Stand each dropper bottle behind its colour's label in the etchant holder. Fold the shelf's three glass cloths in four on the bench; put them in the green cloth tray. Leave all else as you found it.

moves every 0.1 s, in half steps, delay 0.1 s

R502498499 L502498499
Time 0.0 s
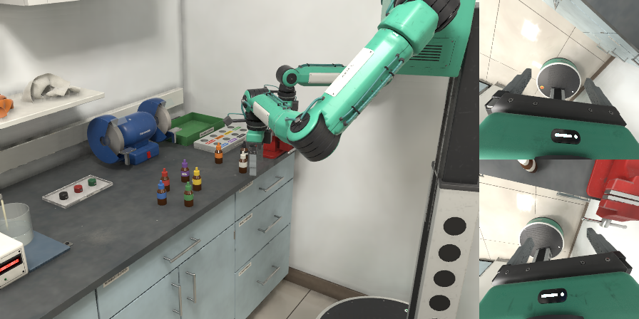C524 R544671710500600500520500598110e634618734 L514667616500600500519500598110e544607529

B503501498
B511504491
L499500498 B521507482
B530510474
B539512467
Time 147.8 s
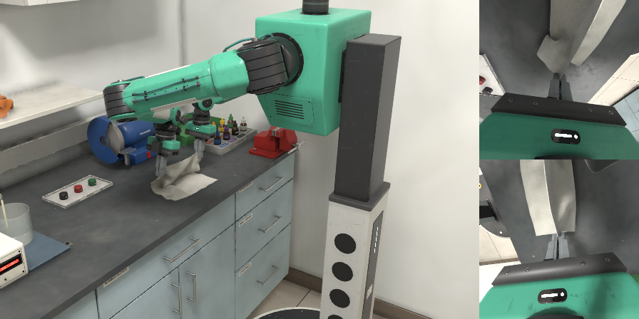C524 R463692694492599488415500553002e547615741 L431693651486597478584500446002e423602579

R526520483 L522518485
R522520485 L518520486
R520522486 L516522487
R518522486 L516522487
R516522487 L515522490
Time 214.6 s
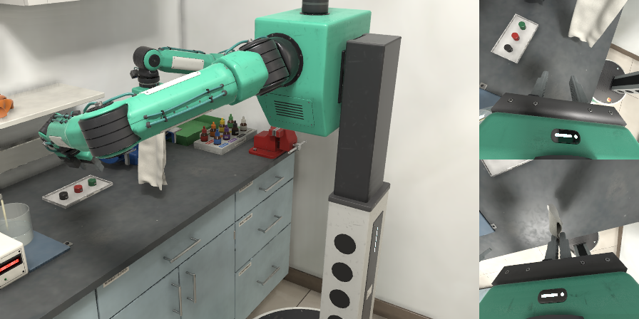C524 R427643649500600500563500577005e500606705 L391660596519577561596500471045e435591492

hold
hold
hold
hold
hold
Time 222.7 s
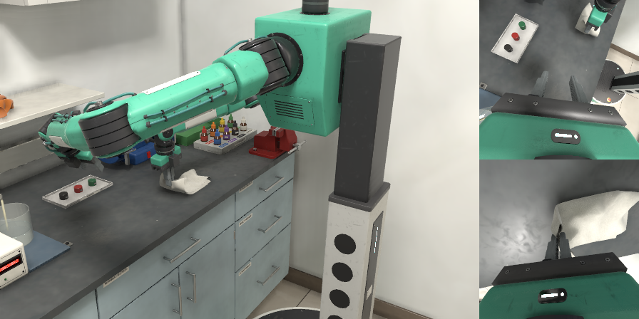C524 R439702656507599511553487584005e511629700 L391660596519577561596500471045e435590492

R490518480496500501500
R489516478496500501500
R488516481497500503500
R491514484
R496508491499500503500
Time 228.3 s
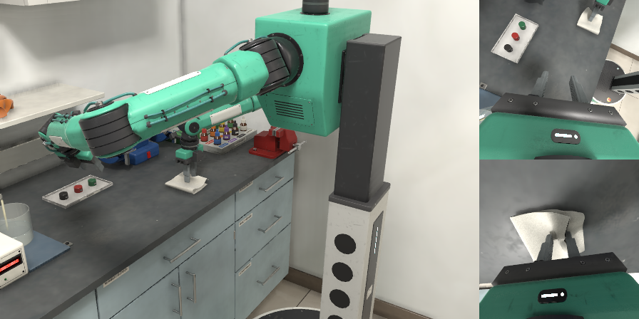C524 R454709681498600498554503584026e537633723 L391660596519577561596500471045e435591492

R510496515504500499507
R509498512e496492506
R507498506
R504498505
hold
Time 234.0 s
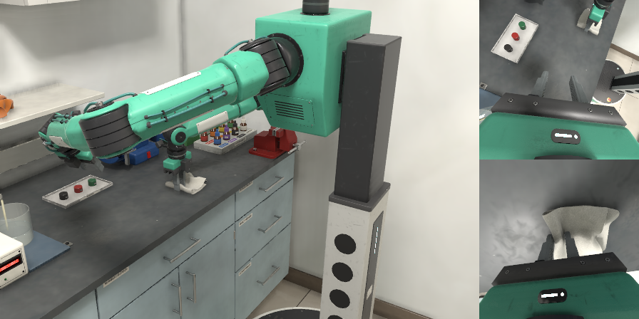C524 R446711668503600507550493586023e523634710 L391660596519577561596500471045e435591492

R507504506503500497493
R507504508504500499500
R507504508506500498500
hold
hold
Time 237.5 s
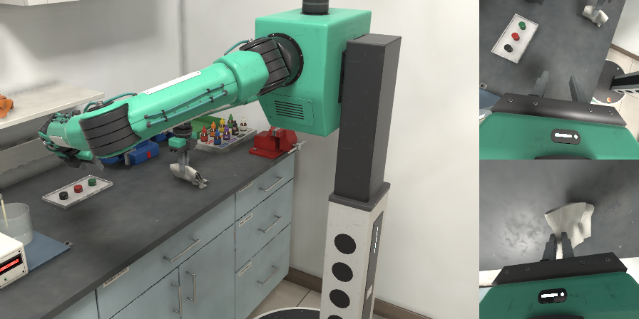C524 R450693674500600500551500586011e529628722 L391660596519577561596500471045e435591492

R512458515
R510456515500502500500
R510458513
R511458513500502500500
R511460513
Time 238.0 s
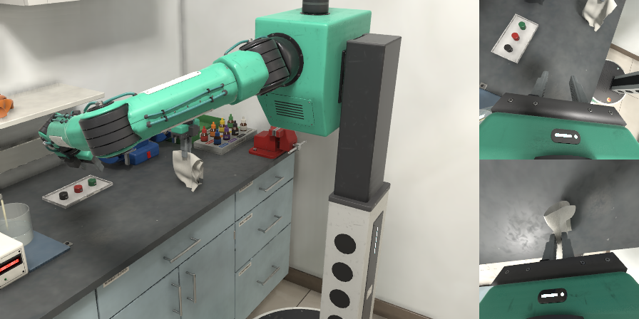C524 R452682677499600500552500585011e531623727 L391660596519577561596500471045e435591492

R509468512
R507478508
R505488502
hold
hold
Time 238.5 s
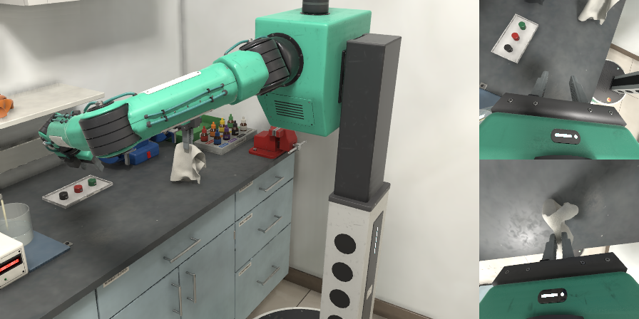C524 R453676679499600500553500585011e532621730 L391660596519577561596500471045e435591492

R503498501
hold
hold
hold
R511498513
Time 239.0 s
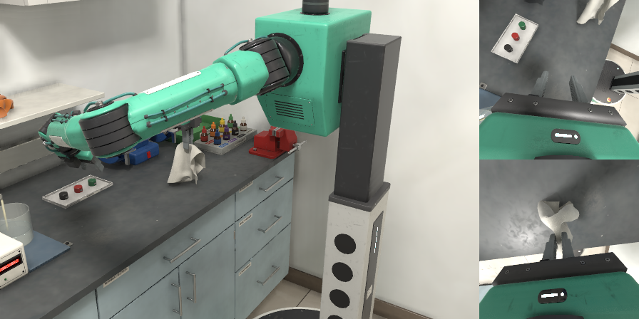C524 R453676679499600500553500585011e532621730 L391660596519577561596500471045e435591492

R522500528
R532500543500502500500e532488526
R540500551
R541500555
R541502555
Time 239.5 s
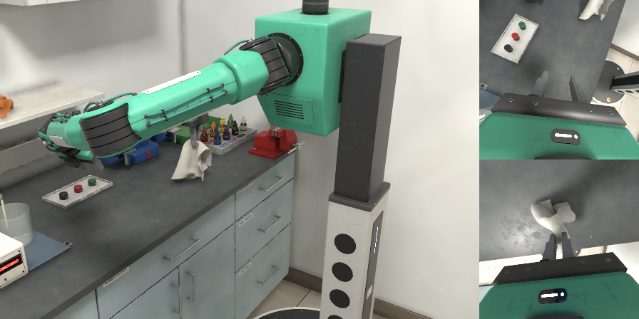C524 R460676689499600500554500584011e540619735 L391660596519577561596500471045e435590492

R539500555
R541500555
R541500555
R541500555
R541500555e547480522
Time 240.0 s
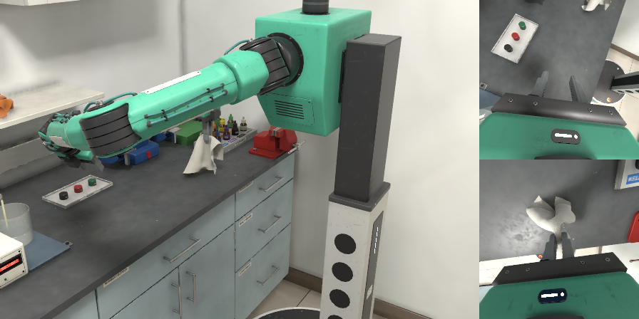C524 R471676705499600500554500584011e555616743 L391660596519577561596500471045e435590492

R541500555
R541500555
R540502553
R536504546
R527510536
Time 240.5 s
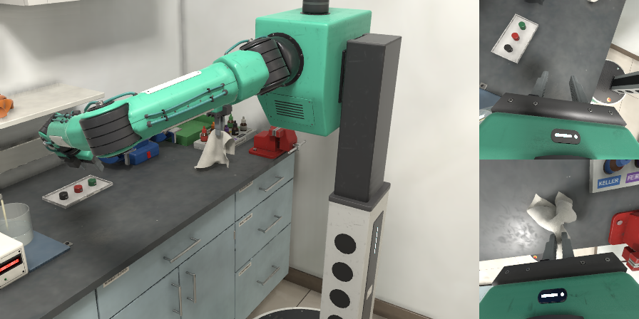C524 R482677720499600500554501584011e569611748 L391660596519577561596500471045e435591492

R516516517
R502520499
R496522489
R492522486
R491518482502500499500
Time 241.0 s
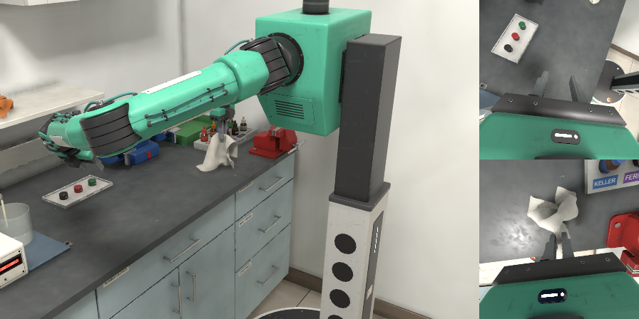C524 R483682722500600500554500584011e572612748 L391660596519577561596500471045e435591492

R489514477506500498500
R485510474506500498500
R484508472505500496500
R485510474505500496500
R485510474506500498500e463508489
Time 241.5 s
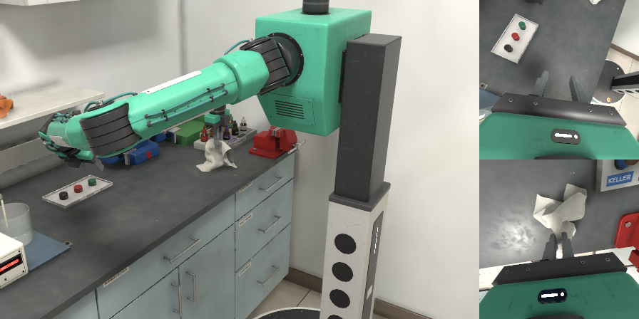C524 R479686715503600504554495584011e565616745 L391660596519577561596500471045e435591492

R485510474506500498500
R486512475506500498500
R486516475506500498500
R488516475
R489518477504500499500
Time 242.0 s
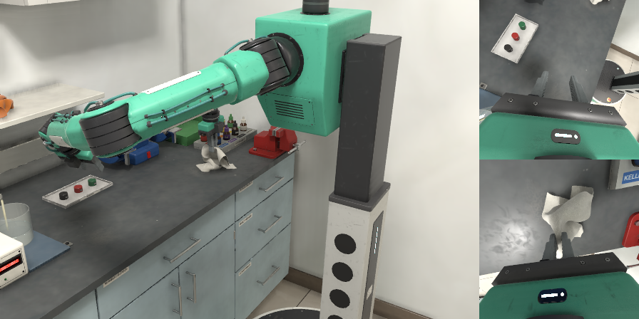C524 R474690708505599509553489584011e556619741 L391660596519577561596500471045e435591492

R489520477503500497500
R489520477503500497500
R487518477504500499500
R487520477504500499500
R489520478504500499500
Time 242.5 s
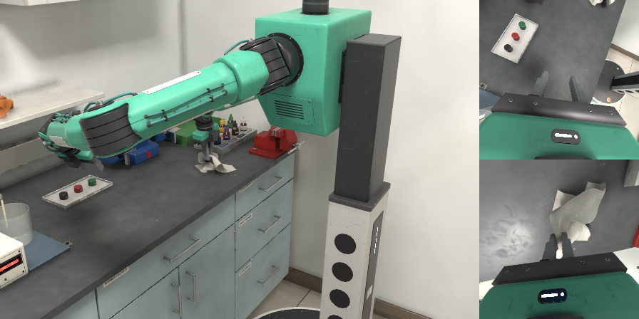C524 R470696701508599512553485583011e549623736 L391660596519577561596500471045e435591492

R493514481504498499500
R496508489
R499504496
R502500499
hold
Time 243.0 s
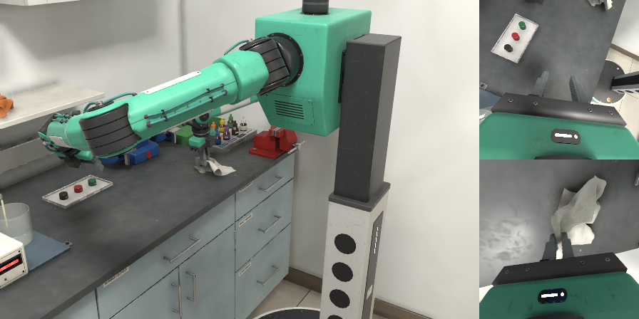C524 R468700698509599515552483584011e544626733 L391660596519577561596500471045e435590492

hold
hold
R498502494
R496508489
R491512482
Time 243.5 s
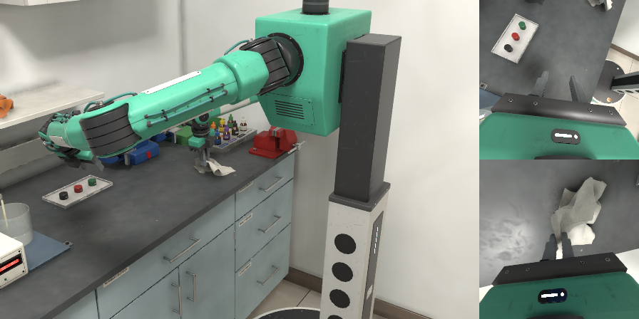C524 R468700697509599514552483584011e544626732 L391660596519577561596500471045e435590492

R487514479
R487514479
R489514477e476506482
R489514478
R487514477
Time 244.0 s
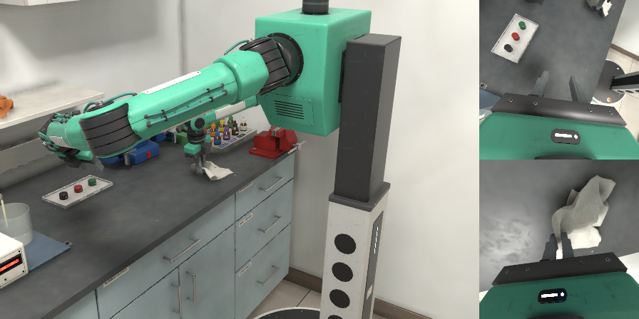C524 R464704691509599515552483584011e539629728 L391660596519577561596500471045e435591492

R487514477496500501500
R488512475493500505500
R489512477493500505500
R489510478493500505500
R490508480493500505500
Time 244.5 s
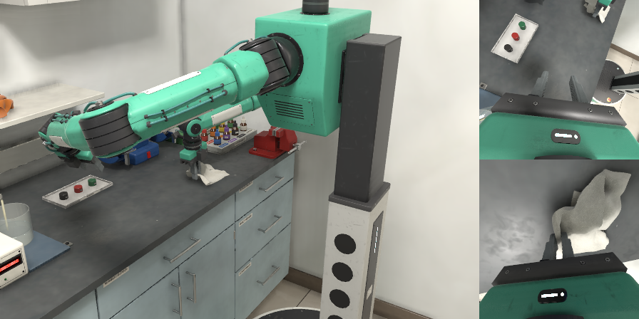C524 R460709684507599510553488584011e536632723 L391660596519577561596500471045e435590492

R493506488495500504500
R498502494
hold
hold
hold
R500498496496500501510
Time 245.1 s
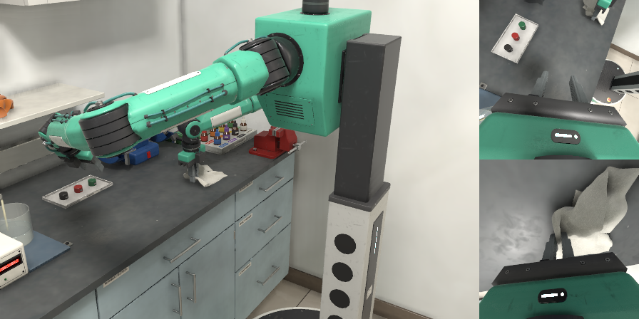C524 R458710682504600508553491584011e535633721 L391660596519577561596500471045e435590492

R496496491495500504529
R494496490495500504500
R496498489495502504500
R497498493
R501498497498500501500
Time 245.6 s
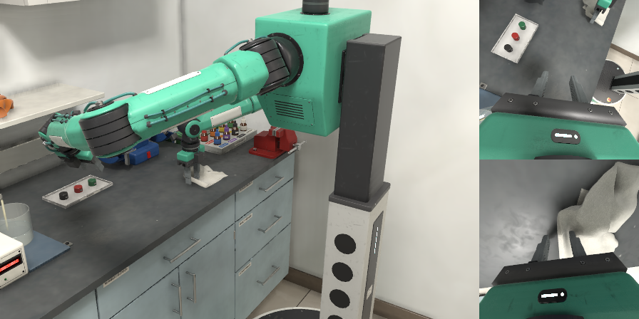C524 R457709680502600504553496584040e536634721 L391660596519577561596500471045e435590492

hold
hold
R503492501
R503482501498500501500
R503474501
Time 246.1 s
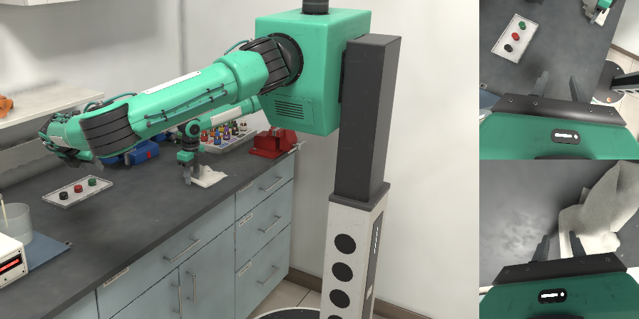C524 R456709679502600503553497584040e536634721 L391660596519577561596500471045e435591492

R503470501497500503500e499486513
R503468503
R505468507496500501500
R509466516
R512462525
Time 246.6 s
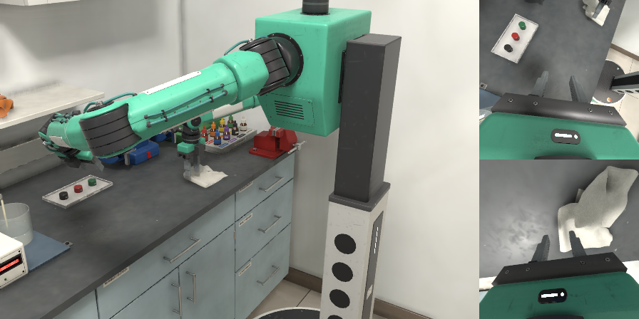C524 R457701680500600500554500584040e537631725 L391660596519577561596500471045e435591492

R514462529
R515464533
R515464533
R514466531
R514472525
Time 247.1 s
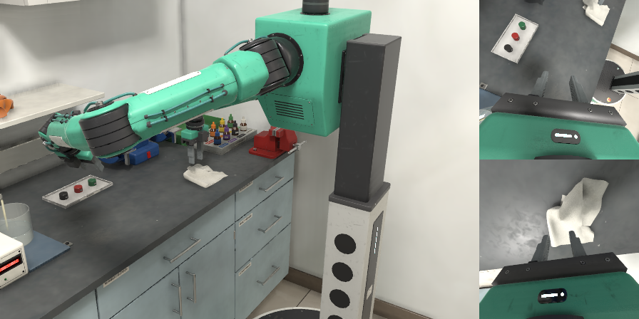C524 R460691688500600500554500584040e542626732 L391660596519577561596500471045e435591492

R511480517
R506490509
hold
hold
hold
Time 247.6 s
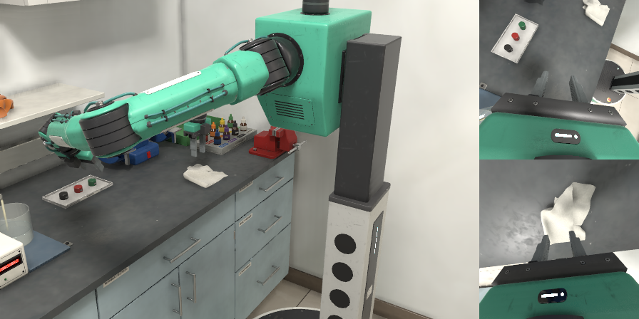C524 R461687692500600500554500584040e544624734 L391660596519577561596500471045e435591492

R512506504
R524514506501500502497
R535522508499502503500
R542526509498504501500
R544530508498504501500
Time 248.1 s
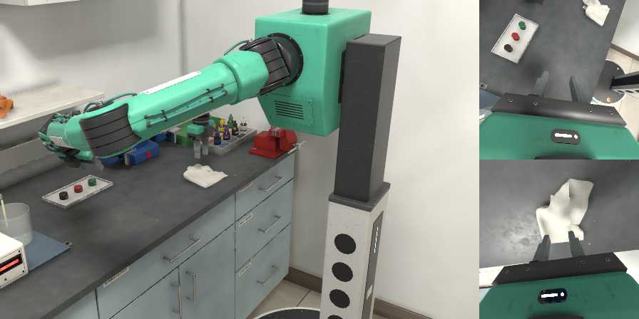C524 R466690693499600500554501584037e549625735 L391660596519577561596500471045e435591492

R545530510500504500497e534502510
R544530508500504500500
R545530510498504501500
R545530510
R542528509498504501500
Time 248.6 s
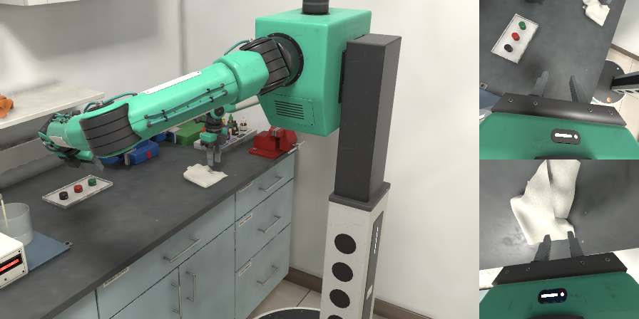C524 R477699695499600499557502582034e560626738 L391660596519577561596500471045e435591492

R533522506
R524514506500502500497
R514508503
hold
hold
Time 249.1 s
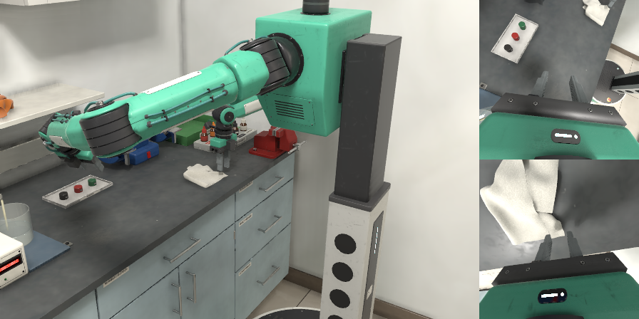C524 R485705697499600498559502581031e567627739 L391660596519577561596500471045e435591492

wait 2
R502502499
R502506499
R503512501
R503516501
R503516501
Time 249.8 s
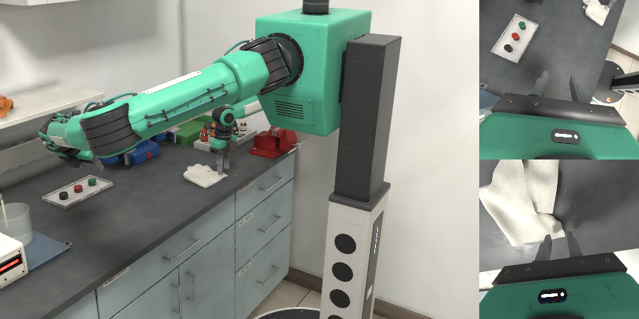C524 R485706697499600498559502581031e566628738 L391660596519577561596500471045e435591492

R502516499
R502516499
R503516501
R503512501
R502508499
